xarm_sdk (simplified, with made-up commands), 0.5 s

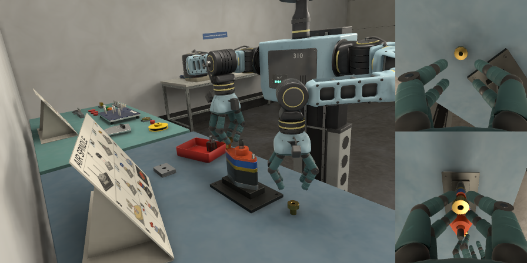R 470 18 1017, 0 0 -100, -99 11 0, 14, tips 19 -15 131, 19 15 131, -19 15 131, -19 -15 131. L 465 231 941, 0 0 -100, 63 -78 0, 39, tips 19 28 131, 19 -28 131, -19 -28 132, -19 28 131. Base. Camera 1025 597 1297, -58 -76 -30, -77 63 -11
right.set_servo_cartesian([470.4, 17.9, 1017.2, 179.8, -0.1, -96.5])
right.set_gripper_position(103)
right.move_thumb(18.6, -14.7, 131.1)
right.move_index(18.6, 15.1, 130.9)
right.move_middle(-18.6, 15.1, 131.5)
right.move_ring(-18.6, -15.0, 131.1)
left.set_servo_cartesian([465.1, 230.8, 941.0, -179.9, 0.1, 39.2])
left.set_gripper_position(300)
left.move_thumb(18.6, 27.7, 130.7)
left.move_index(18.6, -27.9, 130.9)
left.move_middle(-18.6, -28.3, 131.5)
left.move_ring(-18.6, 27.7, 130.8)
base.move(0.0, 0.0, 0.0)

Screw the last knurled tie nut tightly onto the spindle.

right.set_servo_cartesian([470.7, 18.3, 1017.2, 179.9, 0.0, -31.6])
right.set_gripper_position(0)
right.move_thumb(18.6, -6.2, 131.2)
right.move_index(18.6, 7.1, 130.9)
right.move_middle(-18.6, 5.4, 131.6)
right.move_ring(-18.6, -7.1, 131.2)
left.set_servo_cartesian([464.9, 230.8, 941.1, -179.9, 0.1, 39.2])
left.move_thumb(18.6, 28.2, 130.5)
left.move_index(18.6, -27.7, 130.9)
left.move_middle(-18.6, -28.2, 131.6)
left.move_ring(-18.6, 28.1, 130.8)
base.move(-0.1, -0.1, 0.0)
